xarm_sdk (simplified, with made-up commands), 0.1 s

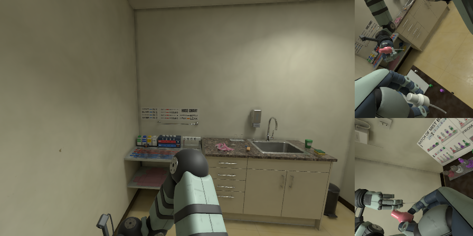R 310 -192 493, -47 82 32, 53 55 -64, 7, tips 14 27 105, 14 55 105, 5 37 53, -8 36 47. L 298 -12 456, 0 0 -100, -9 100 0, 13, tips 12 -25 104, 20 -52 105, 5 -50 105, -8 -36 47. Base. Head -70 10. Camera 86 -88 874, 34 -93 -17, -94 -34 0
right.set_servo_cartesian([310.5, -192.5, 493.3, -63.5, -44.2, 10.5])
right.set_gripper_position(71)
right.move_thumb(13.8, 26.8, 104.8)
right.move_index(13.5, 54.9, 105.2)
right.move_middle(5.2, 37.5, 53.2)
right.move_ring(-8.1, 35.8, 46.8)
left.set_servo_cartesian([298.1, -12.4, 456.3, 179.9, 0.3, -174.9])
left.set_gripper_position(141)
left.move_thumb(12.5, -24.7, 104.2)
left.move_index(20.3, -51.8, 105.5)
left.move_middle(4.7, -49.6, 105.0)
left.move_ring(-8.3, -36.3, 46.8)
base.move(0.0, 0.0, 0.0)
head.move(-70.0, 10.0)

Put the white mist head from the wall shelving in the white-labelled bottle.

right.set_servo_cartesian([309.3, -193.4, 468.4, -63.5, -44.3, 10.5])
right.set_gripper_position(0)
right.move_thumb(14.5, 41.7, 99.9)
right.move_index(15.4, 39.7, 100.3)
right.move_middle(5.2, 37.5, 53.1)
right.move_ring(-8.1, 35.8, 46.7)
left.set_servo_cartesian([296.4, -13.3, 432.1, 179.9, 0.4, -174.9])
left.set_gripper_position(0)
left.move_thumb(15.1, -42.2, 98.6)
left.move_index(18.7, -39.6, 100.9)
left.move_middle(4.7, -44.4, 102.9)
left.move_ring(-8.3, -36.4, 46.7)
base.move(-0.1, 0.0, 0.0)
head.move(-69.9, 10.0)
